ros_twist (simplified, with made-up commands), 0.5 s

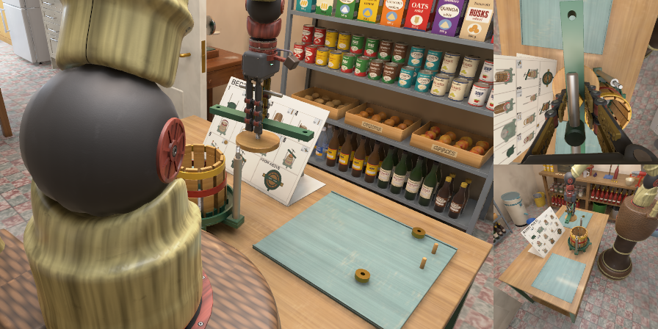R 641 245 285, 1 -1 -100, -100 -4 -1, 31. Base. Camera -144 -268 678, 72 50 -48, 59 -81 4

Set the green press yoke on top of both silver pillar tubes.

twist: {linear: {x: -0.133, y: 0.172, z: 0.010}, angular: {x: 0.01, y: 0.00, z: 0.06}}
gripper: {position: 0.000}
cmd_vel: {linear: {x: 0.000, y: 0.000}, angular: {z: 0.000}}
